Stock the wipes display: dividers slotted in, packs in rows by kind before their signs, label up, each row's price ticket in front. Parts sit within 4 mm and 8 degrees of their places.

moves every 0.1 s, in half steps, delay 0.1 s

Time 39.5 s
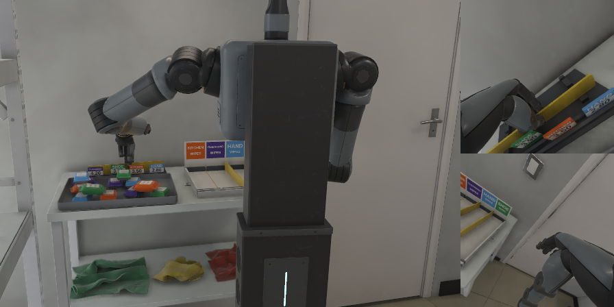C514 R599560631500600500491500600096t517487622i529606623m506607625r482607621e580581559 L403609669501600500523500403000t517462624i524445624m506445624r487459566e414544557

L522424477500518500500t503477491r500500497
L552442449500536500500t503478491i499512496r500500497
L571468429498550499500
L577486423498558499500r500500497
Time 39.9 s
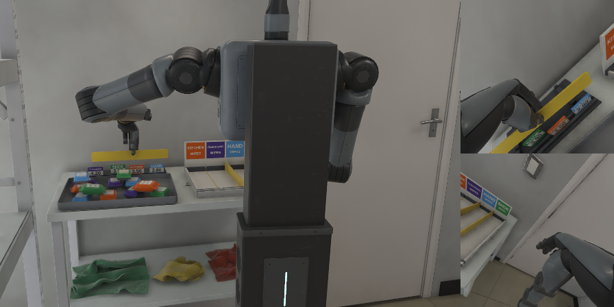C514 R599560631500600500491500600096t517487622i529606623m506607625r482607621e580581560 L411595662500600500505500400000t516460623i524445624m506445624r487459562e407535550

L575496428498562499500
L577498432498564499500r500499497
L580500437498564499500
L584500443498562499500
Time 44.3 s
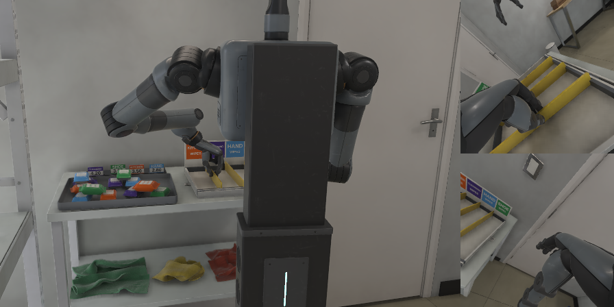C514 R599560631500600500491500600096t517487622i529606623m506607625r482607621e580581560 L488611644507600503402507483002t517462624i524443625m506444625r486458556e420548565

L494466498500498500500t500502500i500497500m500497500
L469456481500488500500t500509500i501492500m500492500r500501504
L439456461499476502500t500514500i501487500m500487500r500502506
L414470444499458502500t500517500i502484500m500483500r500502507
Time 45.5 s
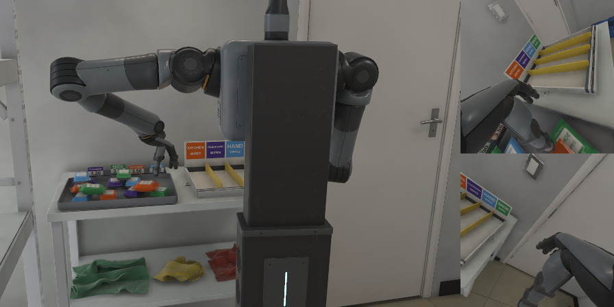C514 R599560631500600500491500600096t517487622i529606623m506607625r482607621e580581560 L443600617501600503456504410084t517504624i528403625m506404625r487460567e402516520

L404502443499436502500
L395502438497434503500
L392502436496436502500
L399502439496448502500
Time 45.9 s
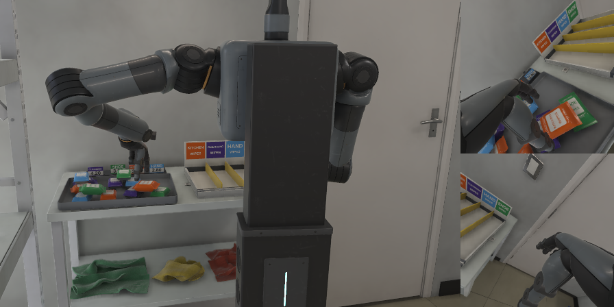C514 R599560631500600500491500600096t517487622i529606623m506607625r482607621e580581560 L423600604500600502501502400084t517504624i528403625m506403625r487460567e409522498

L412504448497466500500
L433506461499480502500
L454508474
L476506485e509504489
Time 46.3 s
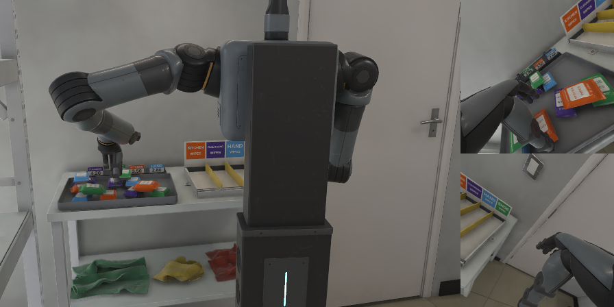C514 R599560631500600500491500600096t517487622i529606623m506607625r482607621e580581560 L406601595500600501523501403084t517504624i528403625m506403625r487460567e416523486

L490504494
hold
hold
hold
L487500512
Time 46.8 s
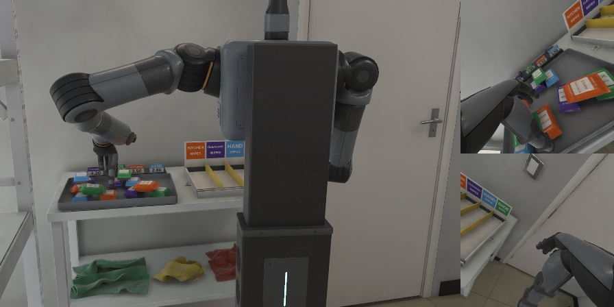C514 R599560631500600500491500600096t517487622i529606623m506607625r482607621e580581560 L404602593500600500524500403084t517504624i528403625m506403625r487460567e417524485

L469500526
L449500543498498499500
L436502556
L427500564500498500500
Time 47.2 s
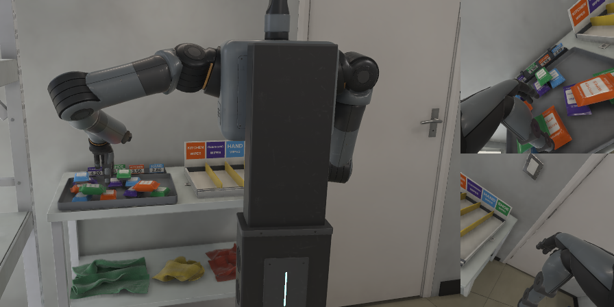C514 R599560631500600500491500600096t517487622i529606623m506607625r482607621e580581560 L398602598500600500524500403084t517504624i528403625m506403625r487460567e413523491

L424500564
L424498564500496500500
L427498561
L435498554
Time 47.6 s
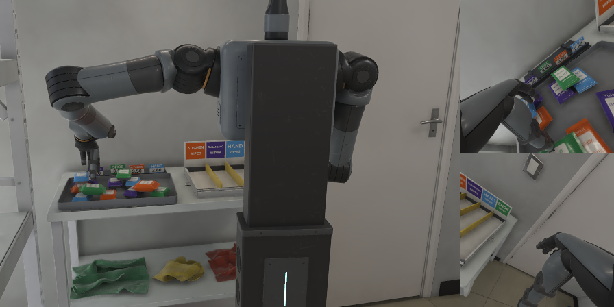C514 R599560631500600500491500600096t517487622i529606623m506607625r482607621e580581560 L380602614501600499526499403084t517504624i528403625m506403625r487460567e404520512

L445498545500498503500
L463498531
L477500520
L489500509
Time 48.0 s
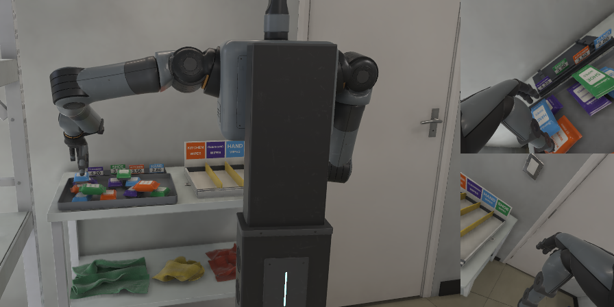C514 R599560631500600500491500600096t517487622i529606623m506607625r482607621e580581560 L371602622501600499527499404084t517504624i528403625m506403625r487460567e403522519

hold
hold
hold
hold
L498516499501500498500
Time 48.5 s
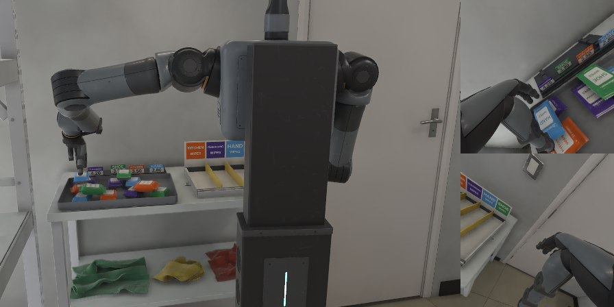C514 R599560631500600500491500600096t517487622i529606623m506607625r482607621e580581560 L369602624500600499527499404084t517504624i528403625m506403625r487460567e403523521

L498530499
L498538499503500500500
L498536499
L501530498
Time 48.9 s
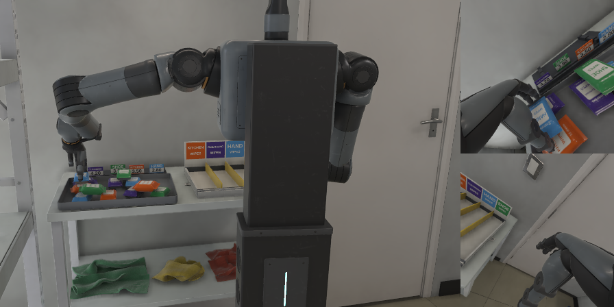C514 R599560631500600500491500600096t517487622i529606623m506607625r482607621e580581560 L369609623501600500527500404084t517504624i528403625m506403625r487460567e403527521

L502522501
L500512500
hold
hold
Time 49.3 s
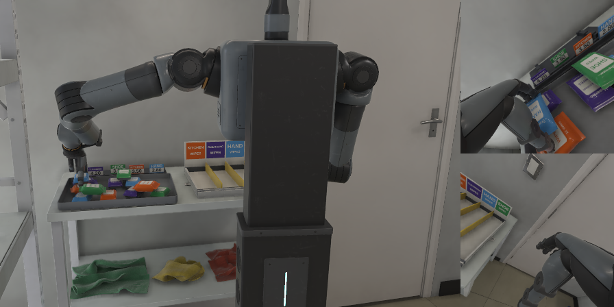C514 R599560631500600500491500600096t517487622i529606623m506607625r482607621e580581560 L369613624501600501527501404084t517504624i528403625m506403625r487460567e404530522

hold
Lt500499499
hold
hold
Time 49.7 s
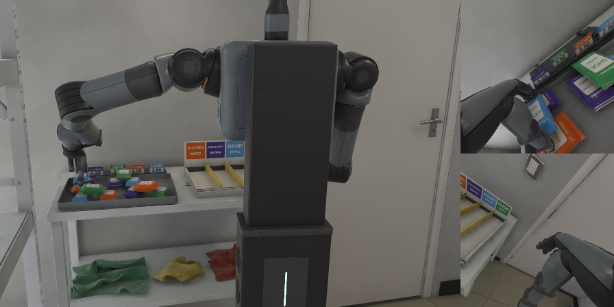C514 R599560631500600500491500600096t517487622i529606623m506607625r482607621e580581560 L369612624501600501527500404084t517503624i528403625m506403625r487460567e404530522

hold
L500502500t500495500i500502500m500502500
L500504500t500492501i499508500m500508500
Lt500492501i499511500m500512500
Lt500493501i499510500
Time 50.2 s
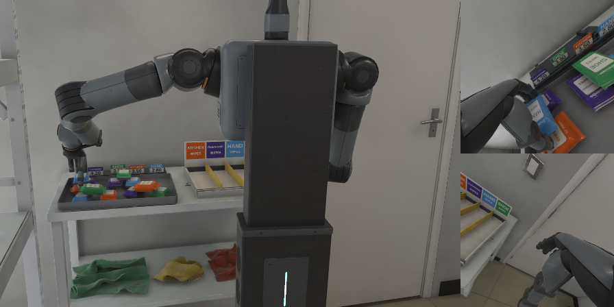C514 R599560631500600500491500600096t517487622i529606623m506607625r482607621e580581560 L369613624501600501527501404075t517499623i528408625m506408625r487460567e404531522

Lt500495500i500504500m500505500
Li500503500m500503500
Lt500496500
L498498499t500495500
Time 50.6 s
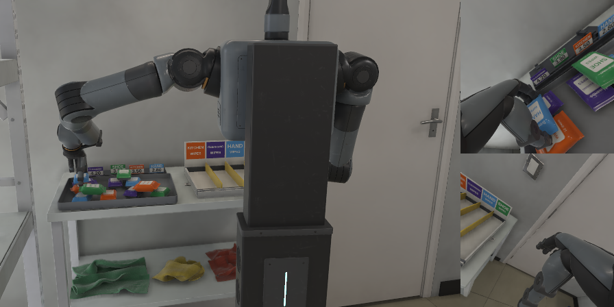C514 R599560631500600500491500600096t517487622i529606623m506607625r482607621e580581560 L369613623501600501527500404066t517496624i527414625m506414625r487460567e404531522

L500484500t500497500i500501500
L504466501t501494500i500503500m500503499r500500498
L516448506t501494500r500500497
L532440512t500494500i500503500m500504499
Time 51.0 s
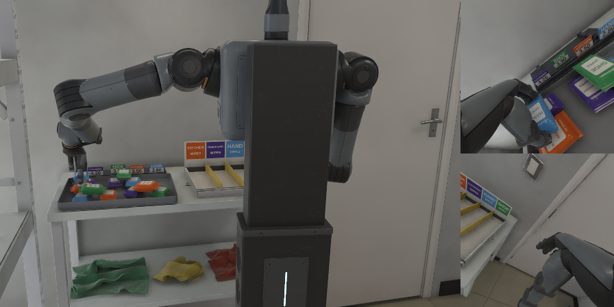C514 R599560631500600500491500600096t517487622i529606623m506607625r482607621e580581560 L369610624501600501527501404062t517494623i527415625m506416625r487460566e404528521

L563458522t500495500i500503500m500504500r500500497
L589482529i500503500r500500497
L600496534
L602500538503498500500r500499499
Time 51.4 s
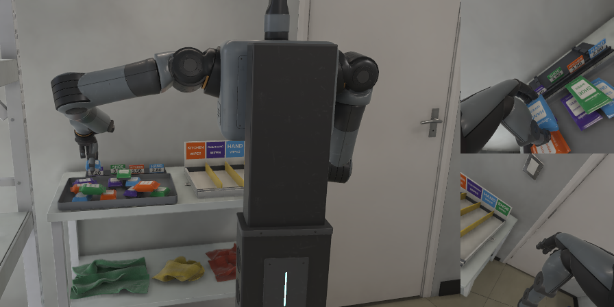C514 R599560631500600500491500600096t517487622i529606623m506607625r482607621e580581560 L382601627500600501527501404056t517490623i527417625m506419624r487460562e403526519

L602500535t500498500i500502500
L603500533504500501500r500500501
L602500535t500499500r500500502
L602500535503500500500
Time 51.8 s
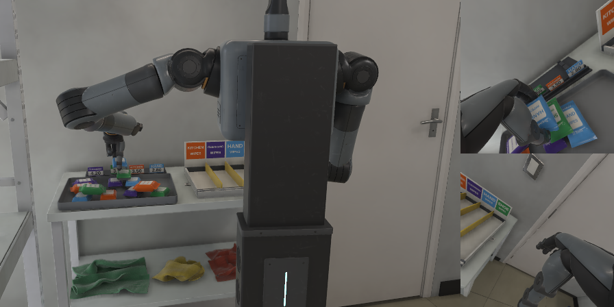C514 R599560631500600500491500600096t517487622i529606623m506607625r482607621e580581560 L406601636500600503528503404055t517490624i527418625m506420624r487459562e407539523

L601500536503500500500r500500502e517544536
L600500534503500500500
L600500534503502500500
L602500535503500500500r500500501
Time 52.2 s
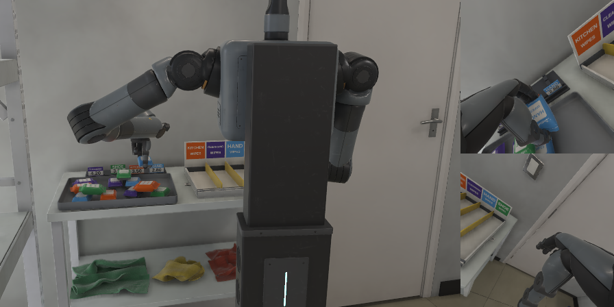C514 R599560631500600500491500600096t517487622i529606623m506607625r482607621e580581560 L425601643499600504528504404055t517491623i527418625m506420624r487459564e410546529

L602500535504500501500i500501500
L602500535
L600500534503500500500
L600500534503500500500e544534559
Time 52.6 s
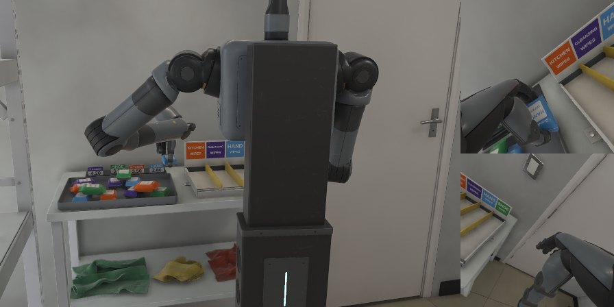C514 R599560631500600500491500600096t517487622i529606623m506607625r482607621e580581560 L448601650499600507528507404055t517491623i527418625m506420624r487459565e418557540

L600502534503500500500r500500501e547530562
L602500535504500501500e553528561
L602500535e558524561
L602500535e561518561
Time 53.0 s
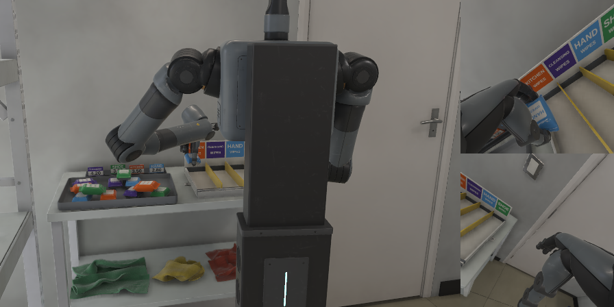C514 R599560631500600500491500600096t517487622i529606623m506607625r482607621e580581560 L472601659498600509528510404055t517491623i527418625m506420624r487459565e432565556

L600500534503500500500e564514560
L600500534504500501500e567510557
L600500534e569506557
L598502534e572500554
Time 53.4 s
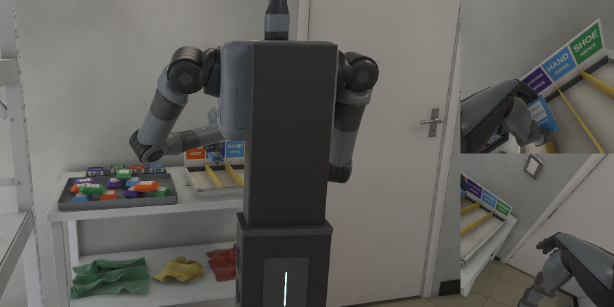C514 R599560631500600500491500600096t517487622i529606623m506607625r482607621e580581560 L494601666497599511528511405055t517491623i527418625m506420624r487459566e446567569

L587506530e566496546
L571512524
L545520515503500500500
L522520505
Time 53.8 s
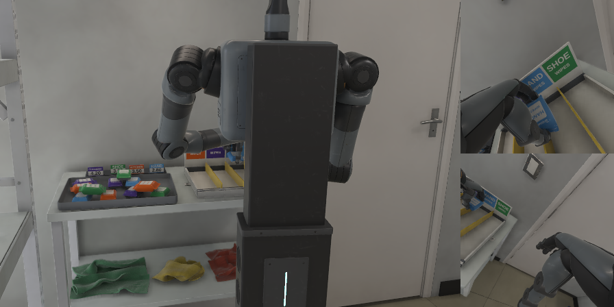C514 R600560631500600500491500600096t517487622i529606623m506607625r482607621e580581560 L510603672497599511528511405055t517491623i527418625m506420624r487459566e457567576

L507512501
hold
L500500500
hold
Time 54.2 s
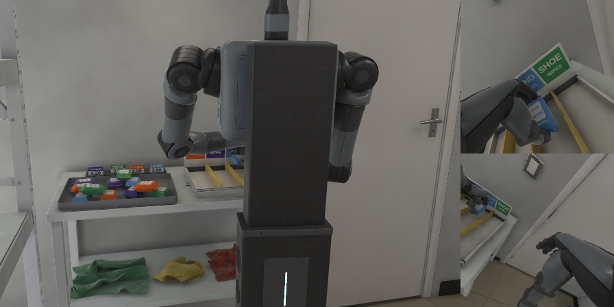C514 R599560631500600500491500600096t517487622i529606623m506607625r482607621e580581560 L513606673497599512528512405055t517491623i527418625m506420624r487459566e460567576

hold
L498514506
L497530510498500499500
L497534510
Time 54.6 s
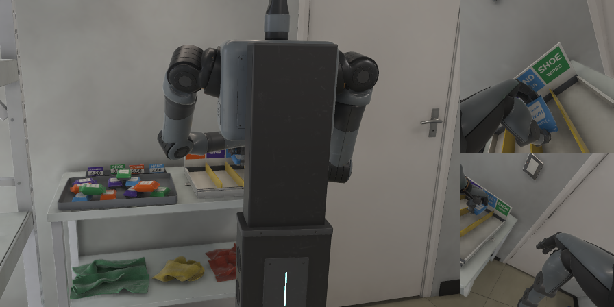C514 R599560631500600500491500600096t517487622i529606623m506607625r482607621e580581560 L513607673497599512528512405055t517491623i527418625m506420624r487459566e460567576

L498532506
L499526502
L501520498
L501510498
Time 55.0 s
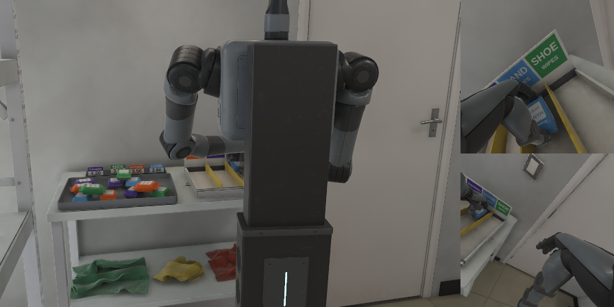C514 R599560631500600500491500600096t517487622i529606623m506607625r482607621e580581560 L513614675498599511528512405055t517491623i527418625m506420624r487459566e461568576

L500504500
hold
hold
hold
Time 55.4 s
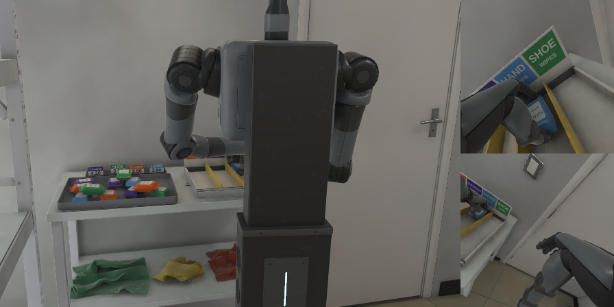C514 R599560631500600500491500600096t517487622i529606623m506607625r482607621e580581560 L513615675498599511528512405055t517491623i527418625m506420624r487459566e461568576

Lt500499500i500500499m500500501
L500500500t500502500i500496500m500496500
Lt500506500i501493500m500491500r500500501
Lt500506500i501492500m500491499
Lt500505500i501494500m500493500
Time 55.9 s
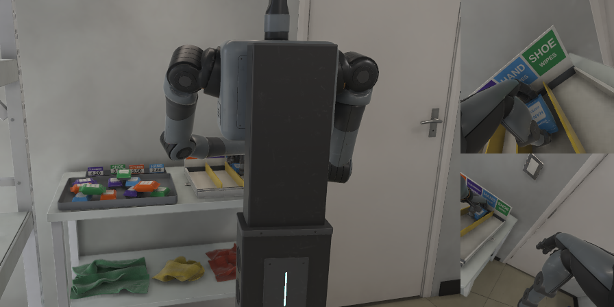C514 R599560631500600500491500600096t517487622i529606623m506607625r482607621e580581560 L513615675498599511528512405063t517494623i527414625m506415625r487459566e462568576

Li500497500m500497500
Lt500501500
L500498500i500501500
L500484500t500499500
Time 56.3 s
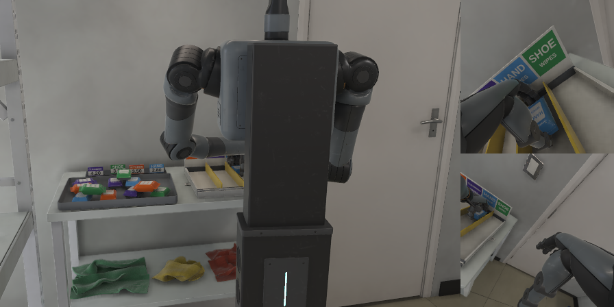C514 R599560631500600500491500600096t517487622i529606623m506607625r482607621e580581560 L513615675498599511528512405073t516498623i528408625m506409625r487459566e462568576

L500464494
L497446473500496500500e481500494
L488440450499492502500e472506481
L461452429497482500500e465516462
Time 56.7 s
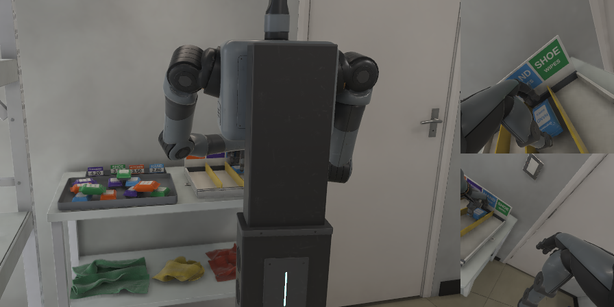C514 R599560631500600500491500600096t517487622i529606623m506607625r482607621e580581560 L513608672498599512529512405072t516498623i528409625m506409625r487459566e460568576

L433466416497472500500e459522443
L413484414496462499500e461524435
L403494419496456499500e468522433
L401500422496454499500e471518433
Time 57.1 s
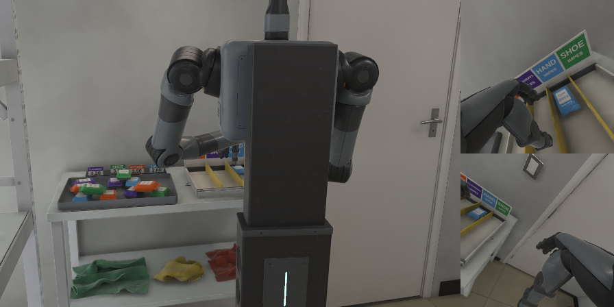C514 R599560631500600500491500600096t517487622i529606623m506607625r482607621e580581560 L497600654497600509550509414072t516498623i528409625m506409625r487459566e450573561

L399500421496452499500e474514432
L399500421494452498500e477510432
L399500421494454498500e478508431
L399502421496454499500e481504431
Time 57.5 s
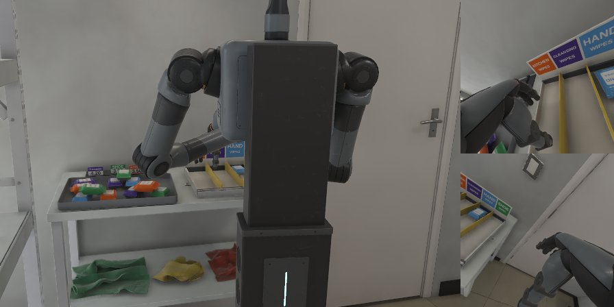C514 R599560631500600500491500600096t517487622i529606623m506607625r482607621e580581560 L479600639497600506574506433072t516498623i528409625m506409625r487459566e445575550

L399502421496454499500e485502429
L398500422496454499500e486498430
L398500422497454497500e489496430
L402500424497458497500e490492428
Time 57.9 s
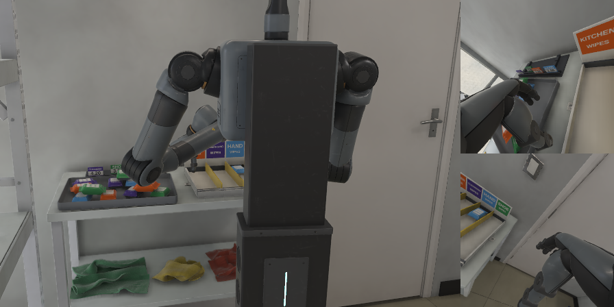C514 R599560631500600500491500600096t517487622i529606623m506607625r482607621e580581560 L457600623498600502592503460072t516498623i528409625m506409625r487459566e441575534

L407500428498464499500e489488430
L420502436498476499500
L435504449497486500500
L456504465499494502500
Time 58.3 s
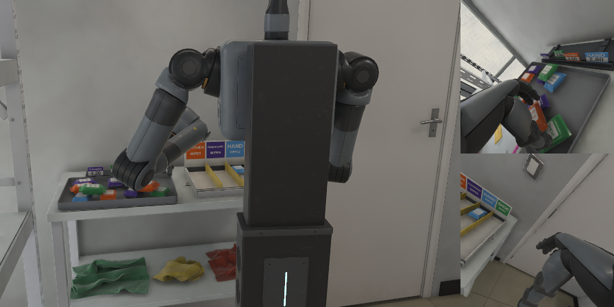C514 R599560631500600500491500600096t517487622i529606623m506607625r482607621e580581560 L438600608500600501599500484072t516498623i528409625m506409625r487459566e439573519

L473504479
L488504490
hold
L500500500
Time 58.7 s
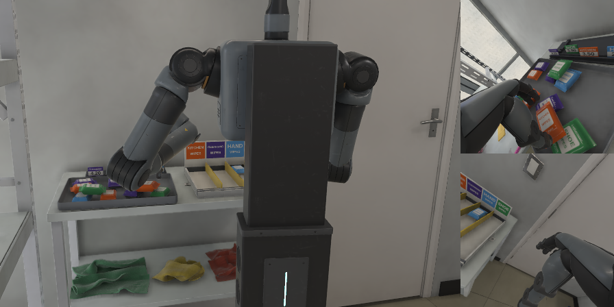C514 R599560631500600500491500600096t517487622i529606623m506607625r482607621e580581560 L431601602500600500599500487072t516498623i528409625m506409625r487459566e438571512

hold
hold
L501516498503500497500t500505500i501495500m500495500
L503532500505500491500t500506500i501494500m500494500
L503540500
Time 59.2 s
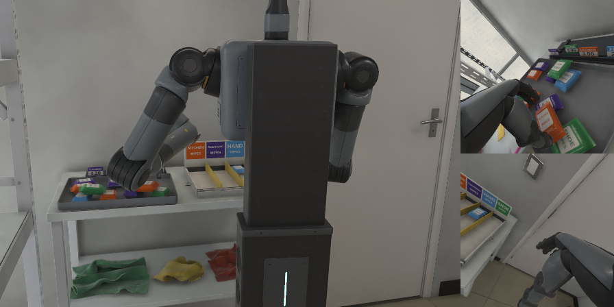C514 R599560631500600500491500600096t517487622i529606623m506607625r482607621e580581560 L431602603501600501599499487074t516499623i528408625m506408625r487459566e438571511

L500538500
L500534500e498496493
L501526498e497496495
L501514498
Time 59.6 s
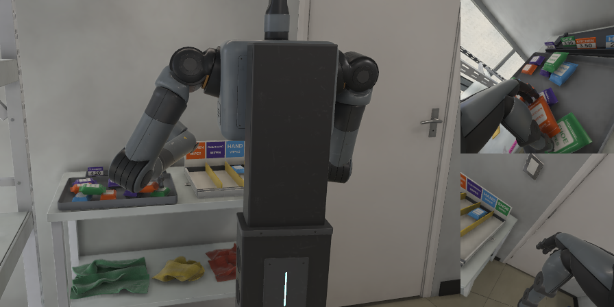C514 R599560631500600500491500600096t517487622i529606623m506607625r482607621e580581560 L432611603504600502599497487084t516504623i528403625m506403625r487459566e439571509

hold
L500500500
hold
hold
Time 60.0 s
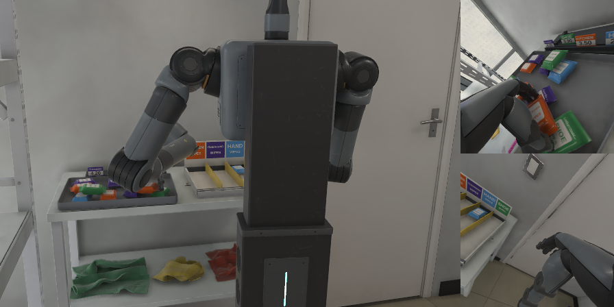C514 R599560631500600500491500600096t517487622i529606623m506607625r482607621e580581559 L432612602503600502599497487084t516504623i528403625m506403625r487459566e439571509

hold
hold
hold
hold
